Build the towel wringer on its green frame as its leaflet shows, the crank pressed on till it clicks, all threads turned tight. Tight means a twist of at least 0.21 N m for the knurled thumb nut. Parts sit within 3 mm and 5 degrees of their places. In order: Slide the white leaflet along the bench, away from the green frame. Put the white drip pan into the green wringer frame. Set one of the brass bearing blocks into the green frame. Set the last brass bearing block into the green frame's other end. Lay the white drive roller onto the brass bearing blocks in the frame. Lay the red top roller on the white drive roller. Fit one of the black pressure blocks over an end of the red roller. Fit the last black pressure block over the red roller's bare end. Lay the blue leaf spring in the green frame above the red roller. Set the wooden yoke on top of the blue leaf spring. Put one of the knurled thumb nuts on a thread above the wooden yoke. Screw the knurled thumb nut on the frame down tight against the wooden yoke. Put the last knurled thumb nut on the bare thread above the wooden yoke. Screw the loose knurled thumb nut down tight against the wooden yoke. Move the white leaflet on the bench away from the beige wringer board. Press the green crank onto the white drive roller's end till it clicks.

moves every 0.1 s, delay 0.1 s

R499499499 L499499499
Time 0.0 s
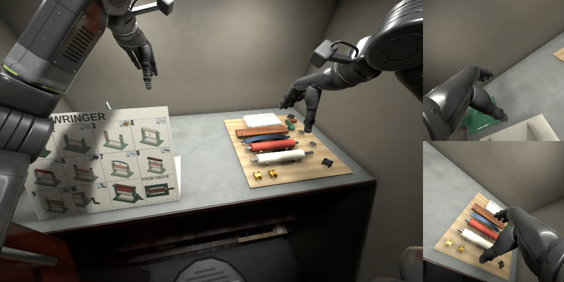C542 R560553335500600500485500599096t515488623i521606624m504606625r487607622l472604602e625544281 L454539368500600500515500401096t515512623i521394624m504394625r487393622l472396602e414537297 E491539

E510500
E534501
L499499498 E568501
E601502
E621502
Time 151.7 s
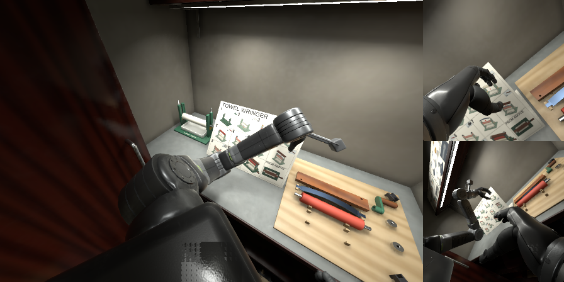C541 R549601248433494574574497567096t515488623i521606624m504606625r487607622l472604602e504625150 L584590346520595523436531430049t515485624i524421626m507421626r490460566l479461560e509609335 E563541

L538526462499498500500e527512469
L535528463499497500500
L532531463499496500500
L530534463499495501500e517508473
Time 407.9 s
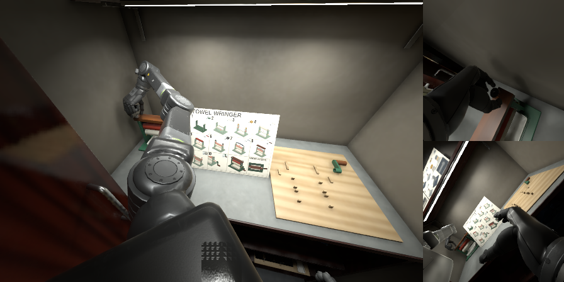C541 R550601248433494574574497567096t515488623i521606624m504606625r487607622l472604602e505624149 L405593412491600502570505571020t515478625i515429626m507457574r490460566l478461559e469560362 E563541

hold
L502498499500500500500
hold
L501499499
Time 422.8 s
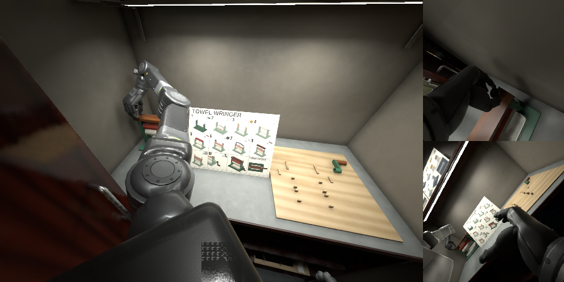C541 R550601248433494574574497567096t515488623i521606624m504606625r487607622l472604602e505624150 L404593412492600502570504571011t515472624i515435625m507457572r490460564l479461557e469559363 E563541

L502499500500506500500t501486497i502515496m500500497r500500497l501499498
L502499500499519500500m500500497l501500498
L502498499497532501500m500500497r500500497l500500498
L503499499496541502500t501487496m500500497r500499497l500500498e547523498
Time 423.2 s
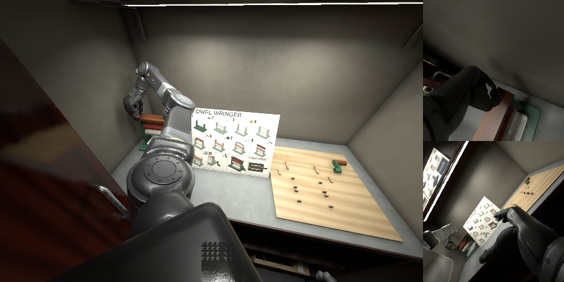C541 R550601248433494574574497567096t515488623i521606624m504606625r487607622l472604602e505625150 L404593412493600502584505554011t516472624i515435626m507457568r490460561l479460555e478564363 E563541

L502499499496547502500
L502499499496551501500m500500497r500499497l500499498
L501499498495551502500
L501499498496550502500
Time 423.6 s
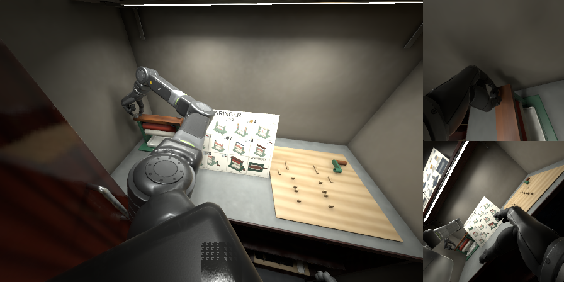C541 R549601248433494574574497567096t515488623i521606624m504606625r487607622l472604602e504624150 L404593412493600502599507490011t517472624i515436626m507456565r490459557l478459553e493568361 E563541

L501499498496550502500t498487496m500499498r500499499l500499499e506495500
L501499499496551502500
L500499499496552502500
L500499499496553501500m500499499r500499499l500499499
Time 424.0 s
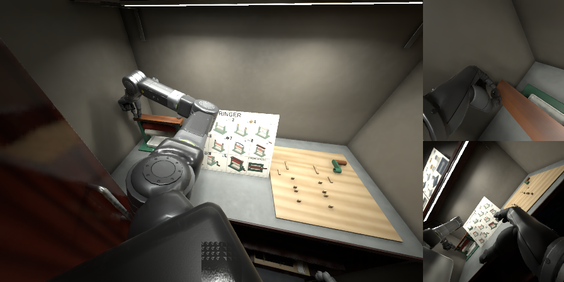C541 R549601248433494574574497567096t515488623i521606624m504606625r487607622l472604602e504624150 L405594412492600501570507429012t517472624i515436626m507456563r490458557l478458552e493565362 E563541

L499499499496554501500
L499499499496554501500
L499499499496553501500
L499499499497544500500
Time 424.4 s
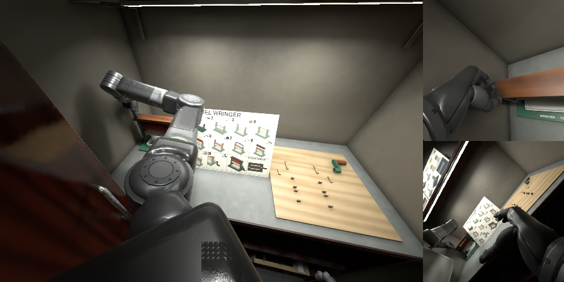C541 R549601248433494574574497567096t515488623i521606624m504606625r487607622l472604602e504624150 L405594412491600501506502400012t518473624i515437625m507455562r490457556l478458551e478560364 E563541

L499499498499526500500
Lt495486497
hold
hold
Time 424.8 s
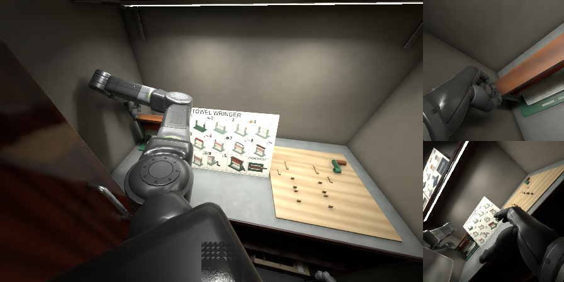C541 R549601248433494574574497567096t515488623i521606624m504606625r487607622l472604602e504625150 L405594412492600502483501401012t517473624i515437625m507455562r490457556l478458551e472559363 E563541

L501499499500500500500
hold
hold
hold
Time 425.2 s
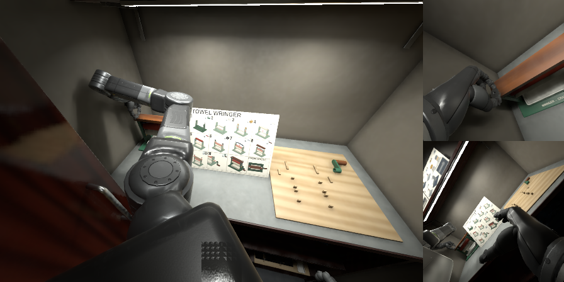C541 R549601248433494574574497567096t515488623i521606624m504606625r487607622l472604602e504624150 L405594412492600502483501401012t516473625i515437625m507455562r490457556l478458551e473559363 E563541

Lt497487496i502512496
Lt499494499i501505499
Lt500501500i500499500
hold
Lt500502500i500499500
Lt500502500i500498500
Lt500504500i500497500
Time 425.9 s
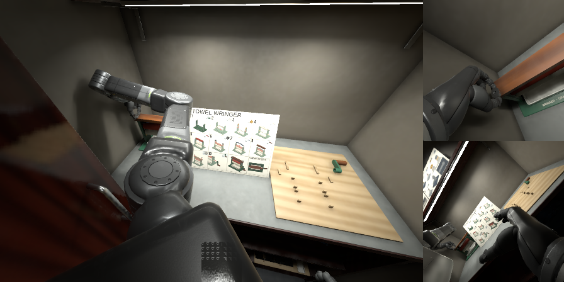C541 R549601248433494574574497567096t515488623i521606624m504606625r487607622l472604602e505625150 L405594412492600502483501401016t516475625i515434626m507455562r490457556l478458551e473559363 E563541

Lt499503500i500494500m500501505r500500503l501502503
Lt499501500i500496500m500502507r500501504l501503504
Lm500501508r500502507l500502504
L502498500500499500500m499500506r500501504l501502503
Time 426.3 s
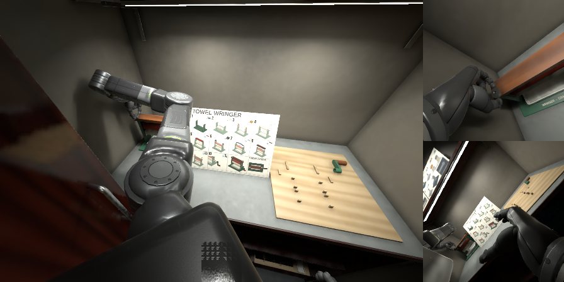C541 R550601248433494574574497567096t515488623i521606624m504606625r487607622l472604602e505625150 L405594412492600502483501401020t516478625i515429626m507456568r490458559l478460554e473559363 E563541

L501498500501485500500m499500505r500500504l501502503
L499499499502466499500m500500502r500500502l501501503
L500499499504452499500m500500502r500500502
L501498499504448500500r500500502
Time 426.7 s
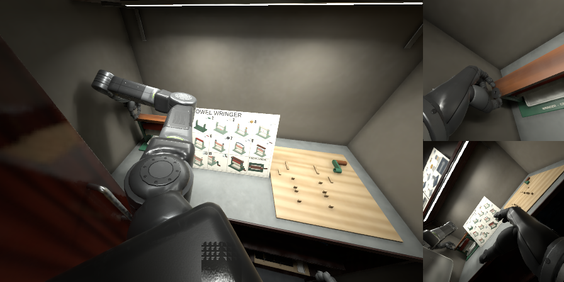C541 R550601248433494574574497567096t515488623i521606624m504606625r487607622l472604602e505625150 L405594412493600502512502401020t516477625i515429626m506457573r490459564l479462558e482561363 E563541

L502498500504447500500l500499501
L501498500504447500500r500501501
L501498500504447500500l500499501
L501498500504448500500l500500501
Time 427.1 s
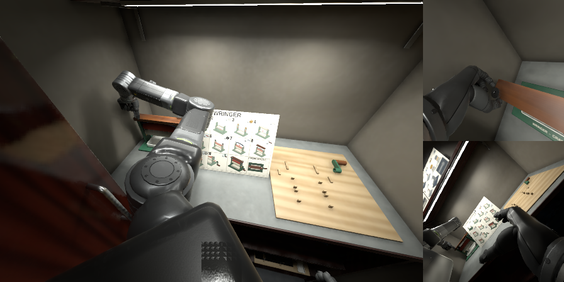C541 R549601248433494574574497567096t515488623i521606624m504606625r487607622l472604602e505624150 L404594412493600502574507433020t516477625i515429626m506457574r490459566l479461559e494565362 E563541

L501498500504450500500
L501498500504450500500
L501499499504449500500
L501498499504448500500
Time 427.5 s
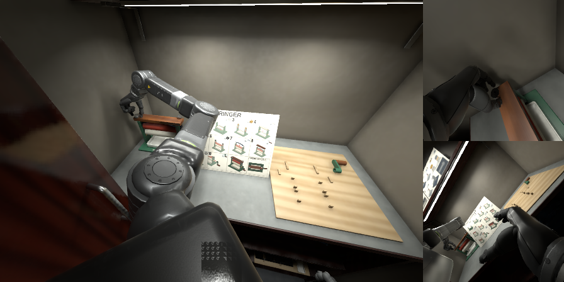C541 R549601248433494574574497567096t515488623i521606624m504606625r487607622l472604602e504624150 L405594412492600502600508496020t516477625i515429626m506457574r490460566l479461560e491568362 E563541

L501498499504450500500
L500498500504455499500
L501499500503460499500
L501499498502473499500
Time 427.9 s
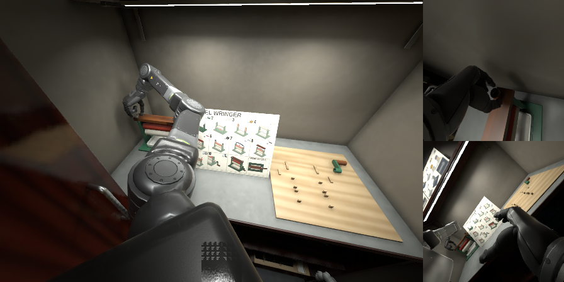C541 R549601248433494574574497567096t515488623i521606624m504606625r487607622l472604602e505624149 L404594412491600502581506558020t516477625i515429626m506457574r490460566l479461560e474561363 E563541

L501499497501487499500
hold
hold
hold
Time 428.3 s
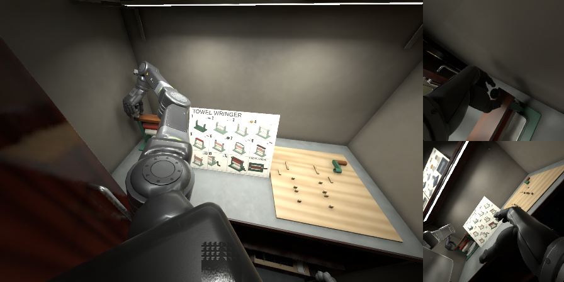C541 R550601248433494574574497567096t515488623i521606624m504606625r487607622l472604602e505625150 L404594411491600501570505572020t516477625i515429626m506457574r490460566l479461560e469559363 E563541

hold
Lt500497500i500503500
Lt500494500i500506500
Li500506500
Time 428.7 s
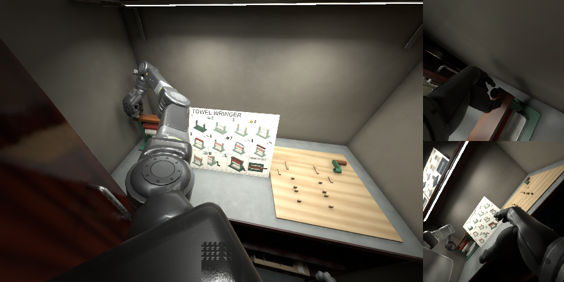C541 R550601248433494574574497567096t515488623i521606624m504606625r487607622l472604602e505624150 L404594411492600502570505571018t516476625i515430626m506457574r490460566l479461560e469559363 E563541

Lt500494500i500506500
Lt499500500i500506500
L502498499t499496499i500504499
Lt500491497i501509497m500500498r500500499l500500498
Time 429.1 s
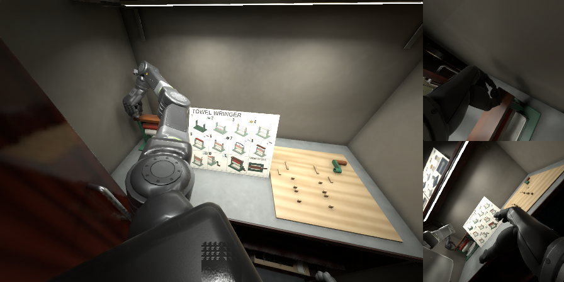C541 R550601248433494574574497567096t515488623i521606624m504606625r487607622l472604602e505624150 L404594412492600502570505571013t515473625i515435626m506456574r490460566l479461560e469559363 E563541

Lt501484495i502513495m500500497r500500497l501500497
L502499499500501500500t501484495i502515495
L502498500499512500500m500500497r500500497l501499497
L502498499498526501500t501485496m500500497r500500497
L503498499497538501500m500500497l500500498
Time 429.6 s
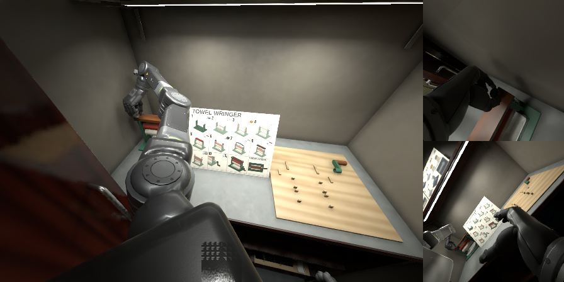C541 R550601248433494574574497567096t515488623i521606624m504606625r487607622l472604602e505625149 L404594412492600502576505564011t516472624i515435625m506456571r490460562l479460556e476562363 E563541

L503498498496545501500m500500497r500500497l500500498e547519497
L502498498496550502500
L502498498496551502500t498486496m500500497r500499497l500499498
L501498498496551502500
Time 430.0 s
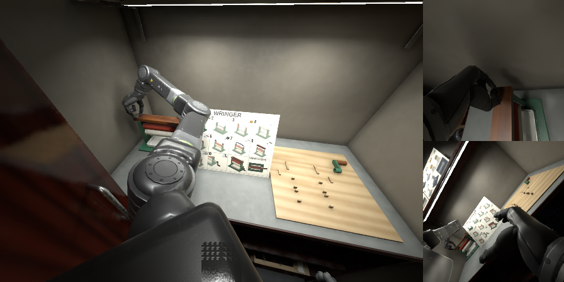C541 R550601248433494574574497567096t515488623i521606624m504606625r487607622l472604602e505624149 L405594412493600502599507508010t518471624i515436625m506456567r491460559l479460554e492568361 E563541

L501498498496550502500t497486496m500500497l500499498e511497499
L500498497496551502500r499499498
L500498498496551502500
L499498498496553502500t496486496i503515495m500499498r499499499l500499499
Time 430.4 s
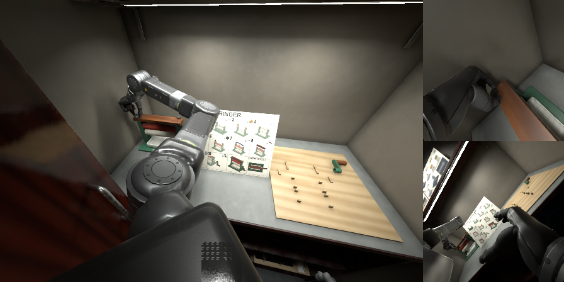C541 R549601248433494574574497567096t515488623i521606624m504606625r487607622l472604602e504624149 L405594412493600501582507442010t518471624i515436625m506456564r490459557l479459551e494565361 E563541

L499498498496553502500
L498498498496554501500
L498498499496553501500r500498499
L498498499497551501500
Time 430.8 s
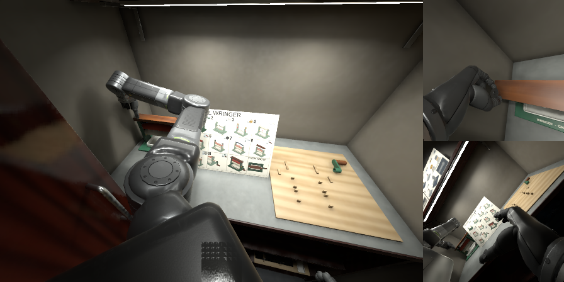C541 R549601248433494574574497567096t515488623i521606624m504606625r487607622l472604602e504624150 L405594412492600501523503403011t518472624i516436625m506455562r490458556l478458551e480560363 E563541

L498498498498535500500
hold
L498498499500503500500
hold
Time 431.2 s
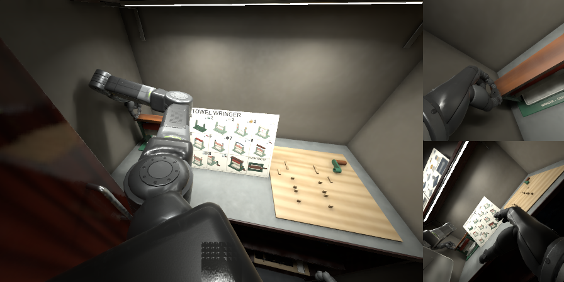C541 R549601248433494574574497567096t515488623i521606624m504606625r487607622l472604602e504624150 L405594412492600501483500401011t518472625i516437625m506455562r490457555l478458551e472559363 E563541

Lt494485496i501514496
L501499499500500500500
hold
hold
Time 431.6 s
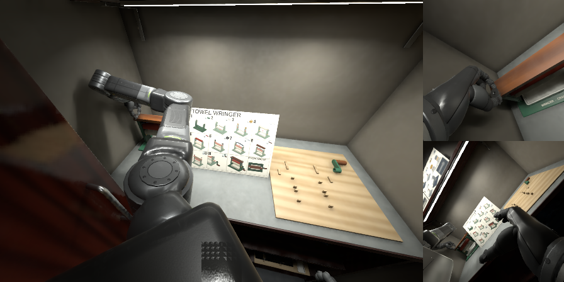C541 R549601248433494574574497567096t515488623i521606624m504606625r487607622l472604602e504624150 L405594412492600502483500401011t517472625i516437625m506455562r490457555l478458551e473559363 E563541

hold
Lt496486496i502514496
Lt498493498i501507498
Lt500501500i500499500
hold
Lt499501500i500498500
Lt499502500i500498500
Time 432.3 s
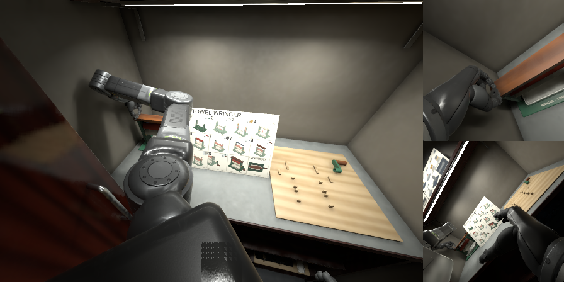C541 R549601248433494574574497567096t515488623i521606624m504606625r487607622l472604602e505625150 L405594412492600502483500401014t517474625i515434625m506455562r490457555l478458551e473559363 E563541

Lt499503500i500497500
Lt499504500i500496500m500501505r500501502l500501501
Lt499502500m500502507r500502506l501502505
L502498500t499501500m500501509r500502505l500502504
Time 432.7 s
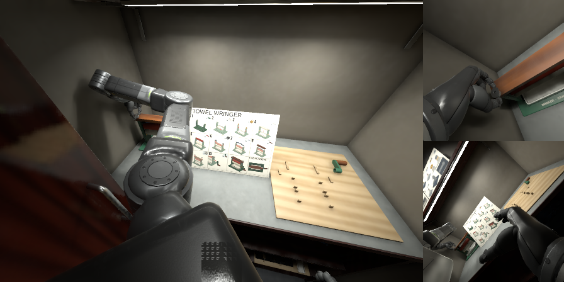C541 R550601248433494574574497567096t515488623i521606624m504606625r487607622l472604602e505625150 L405594412492600502483500401019t516477625i515430625m506456565r490457557l478459551e473559363 E563541

Lm500500506r500501507l501501506
L501498500501487500500m500499505r500501505l500501504
L499498499503468500500m500500502r500501504l501501504
L500498499504453500500m500500502r500500502l500500502
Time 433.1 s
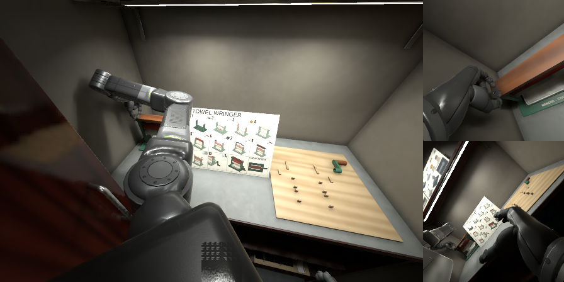C541 R550601248433494574574497567096t515488623i521606624m504606625r487607622l472604602e505625150 L405594412492600501494501400020t516478625i516429625m507456573r490459564l478461558e478560363 E563541

L501498499504448500500r500500501
L502498499504447500500
L501499499504447500500
L501499500505448500500
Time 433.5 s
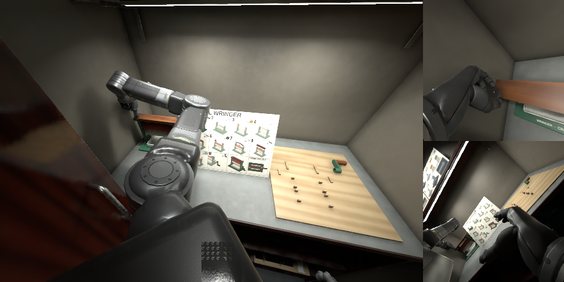C541 R550601248433494574574497567096t515488623i521606624m504606625r487607622l472604602e505625150 L404594411492600501560506420020t516478625i516429625m507457574r490460566l478461559e492564362 E563541

L501499500504449500500
L501498500504450500500
L501498500504450500500
L501498500504449500500
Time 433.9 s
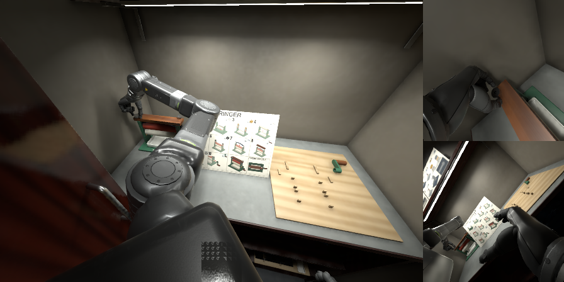C541 R549601248433494574574497567096t515488623i521606624m504606625r487607622l472604602e505624150 L404594411492600502597508477020t516478625i516429625m507457574r490460566l478461559e494568361 E563541

L501498500504448499500
L500498500504449499500
L500498500504454499500
L501498499504458499500
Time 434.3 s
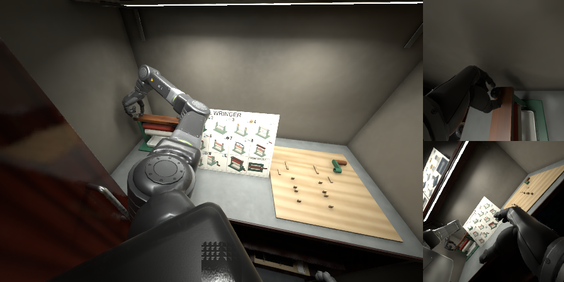C541 R549601248433494574574497567096t515488623i521606624m504606625r487607622l472604602e505624149 L404594412492600502589507544020t516478625i516429625m507457574r490460566l478461559e479564363 E563541

L502499498502471499500
L502499498501486499500
hold
hold
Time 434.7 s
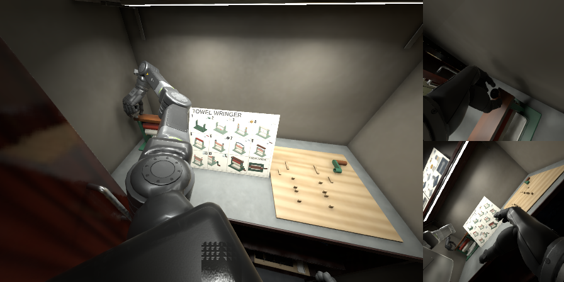C541 R550601248433494574574497567096t515488623i521606624m504606625r487607622l472604602e505625150 L405594411491600501570505572020t516478625i516429625m507457574r490460566l478461559e470559363 E563541

L502499499
hold
hold
Lt499494500i499504500
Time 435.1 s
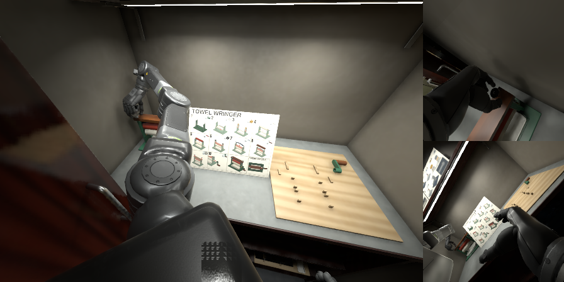C541 R550601248433494574574497567096t515488623i521606624m504606625r487607622l472604602e505624149 L404594411492600502570504572020t516478625i516429625m507457574r490460566l478461559e469559363 E563541

Li499505500
Lt500494500i500505500
Lt500499500i500506500
Li501506500
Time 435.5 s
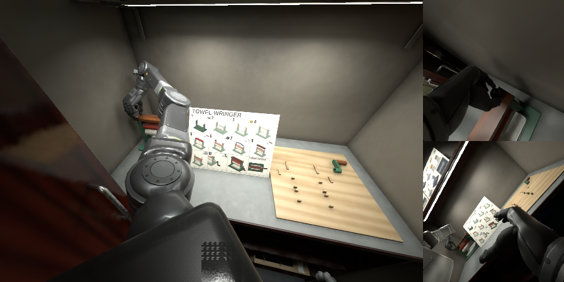C541 R550601248433494574574497567096t515488623i521606624m504606625r487607622l472604602e505624149 L404594411492600502570504571013t515473625i515433626m507457574r490460566l478461559e469559363 E563541

Lt500494498i501505498
Lt501487497i502509497m500500497r500500498l501500498
Lt501482495i502513495r500500497
L502498499500506501500m500500497l501500497
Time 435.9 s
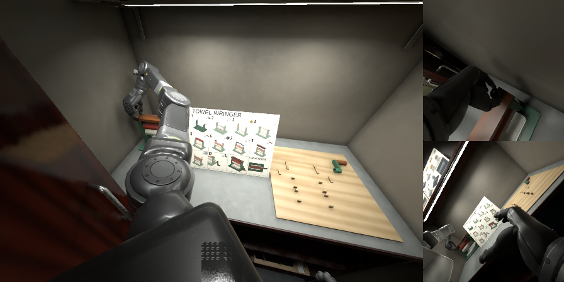C541 R550601248433494574574497567096t515488623i521606624m504606625r487607622l472604602e505624149 L404594412492600502570504571011t515472625i516435625m507457572r490460564l479461558e469559363 E563541

L502498499499520501500t501485496m500500497r500500497
L502498499497533501500t501489497i501509498m500500497r500500497l501500498
L502498498496543501500t500493498i500506499m500500497l500500498e545521498
L502498499496549501500t500491498i501507498m500500497r500500497l500500498
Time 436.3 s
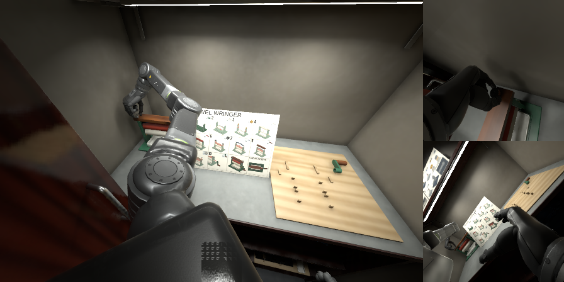C541 R550601248433494574574497567096t515488623i521606624m504606625r487607622l472604602e505624149 L404594412493600502592506540011t517472624i515435625m507456569r490460561l479461555e483566362 E563541

L501498498496551502500t499490498i501509498m500500497l500500498
L501499498496551502500t499488497i502511497m500500497r500499497l500499498
L501499498496550502500t498486496i502512496m500500497l500499498
L500498498496550502500t498485496i502514496e504492501
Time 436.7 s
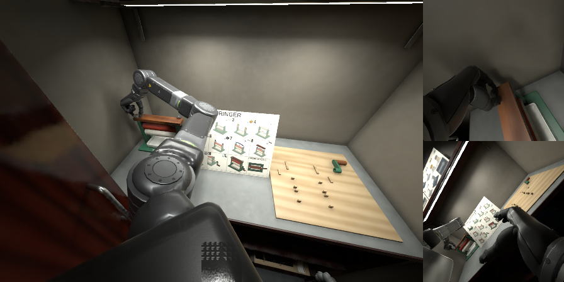C541 R549601248433494574574497567096t515488623i521606624m504606625r487607622l472604602e504624149 L404594411493600502596507471011t518471625i516435625m507456565r490459558l479460553e495567361 E563541

L500498498496550502500m500499498r500499498l500499499
L499498498496551502500t497486496l500499499
L499498498496552501500
L499498499496553501500r499498499l500499499
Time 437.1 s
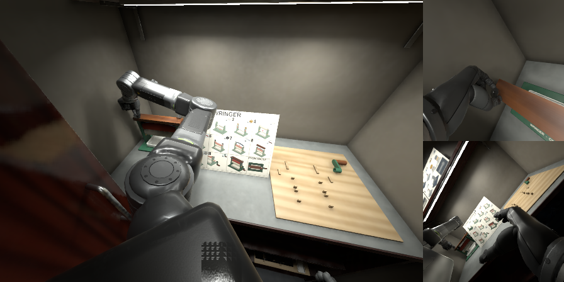C541 R549601248433494574574497567096t515488623i521606624m504606625r487607622l472604602e504624149 L405594411492600501555505417011t518471624i515435625m507455563r490458556l478459551e490562362 E563541

L498498499496554500500
L498498499497553500500
L498498499498542500500
L498498499499523500500t495485496
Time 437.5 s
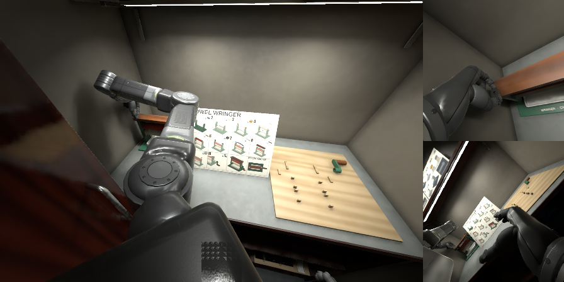C541 R549601248433494574574497567096t515488623i521606624m504606625r487607622l472604602e504624150 L405594412491600502490501400011t519472625i515436625m507455563r490457556l478458551e474559363 E563541

hold
L499498499500501500500
hold
Lt494486496
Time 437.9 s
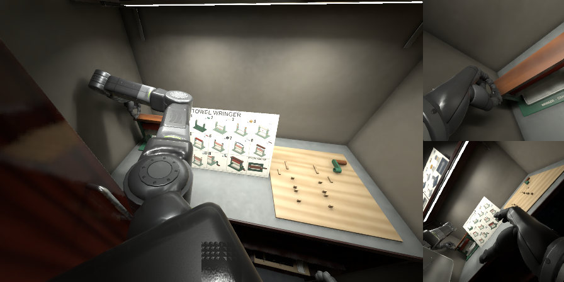C541 R549601248433494574574497567096t515488623i521606624m504606625r487607622l472604602e504624150 L405594411491600502483500401011t519471625i515436625m507455563r490457556l478458551e472558363 E563541

L501499499500500500500
hold
hold
hold
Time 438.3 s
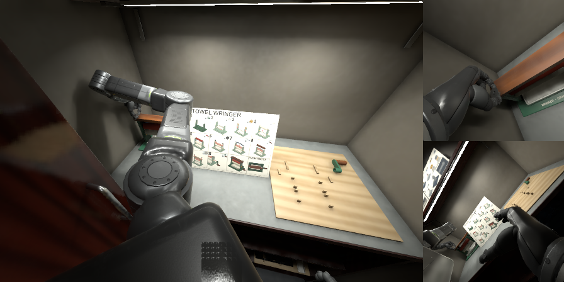C541 R549601248433494574574497567096t515488623i521606624m504606625r487607622l472604602e504624150 L405594411491600502483501401011t517471625i515436625m507455563r490457556l478458551e473558363 E563541

Lt496488496i502512496
Lt498495499i501505499
Lt500501500i500499500
Lt500501500
Lt500502500i500498500
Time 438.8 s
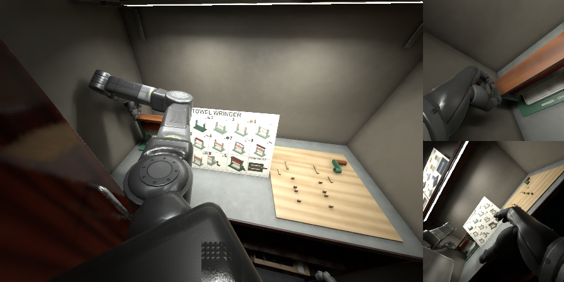C541 R549601248433494574574497567096t515488623i521606624m504606625r487607622l472604602e504624150 L405594411491600502483501401013t518473625i516434625m507455563r490457556l478458551e473558363 E563541

Li500498500
Lt499505500i500496500m500500501
L502498500i500496500m500501505r500501502l500501501
Lt498503500i499498500m500500506r500502506l501502505
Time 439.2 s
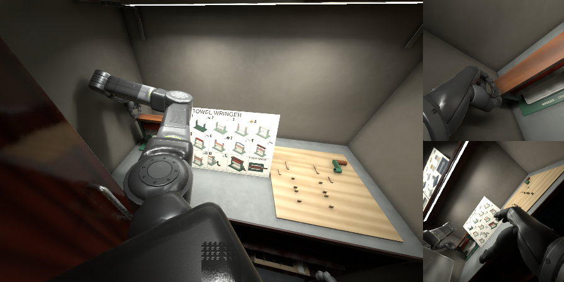C541 R550601248433494574574497567096t515488623i521606624m504606625r487607622l472604602e505625150 L405594411491600502483500401018t517476625i515430626m507455563r490457556l478458551e473558363 E563541

Lm500500506r500502504l501503505
L502499500500499500500i500501500m499500506r500502507l501502505
L501499500501483500500t499499500m499500502l500500503
L500498500503464499500m500500502r500501505l500499503
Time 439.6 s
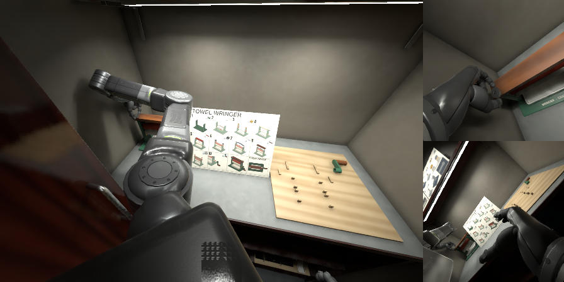C541 R550601248433494574574497567096t515488623i521606624m504606625r487607622l472604602e505625150 L405594411492600502485500401020t515478625i515429626m506456571r490460563l478461556e475559363 E563541

L501498499504451499500m500500502r500500502l500500502
L502498499504448500500m500500502
L502498499504447500500m500500502
L501498500505447500500l501500501
